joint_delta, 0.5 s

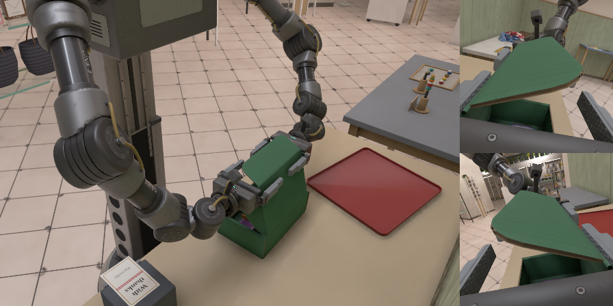R joints 54 27 -127 73 44 40 -113, 444 -34 190, 0 100 0, 100 0 1, 108. L joints 39 33 -87 78 -4 45 -142, 443 32 189, 0 -100 0, -100 0 0, 109. Torso joints 944. Base. Camera 834 -697 792, -48 66 -58, 79 61 4

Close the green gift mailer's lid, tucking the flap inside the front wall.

R433498521487483515442499 L452494479487524509459499 B500500500
